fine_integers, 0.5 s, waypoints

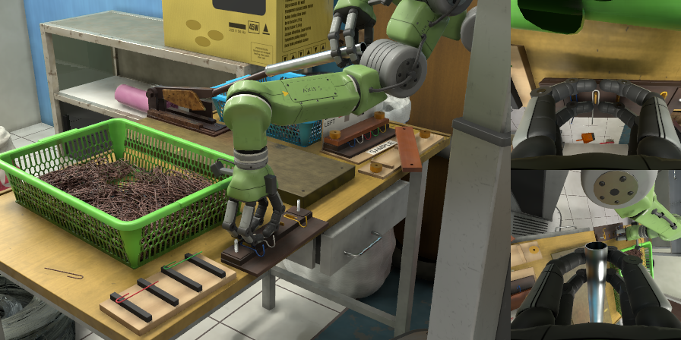R 225 144 278, -45 46 -77, -11 83 55, 0, tips 18 -7 146, 18 2 145, -18 4 145, -18 -4 145. L 83 455 17, -4 -2 -100, 37 -93 1, 3, tips 18 12 129, 18 -7 128, -18 -11 129, -18 11 130. Base. Camera -819 983 621, 79 -46 -41, -51 -86 -1
22524,14444,27837,3319,-25986,-7537,0,1841,-651,14638,1842,238,14502,-1842,426,14499,-1842,-385,14541,8290,45525,1684,30681,5946,-623,290,1842,1175,12906,1842,-716,12793,-1842,-1103,12949,-1842,1107,12964,0,0,0

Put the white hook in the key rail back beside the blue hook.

22500,14627,28053,3294,-25985,-7511,0,1788,2758,12326,1842,-3781,11063,-1842,-3649,11204,-1842,3817,11132,8287,45554,1669,30682,5945,-617,1064,1842,1324,12956,1842,-1335,13049,-1842,-1352,13005,-1842,1358,13026,1,-6,0
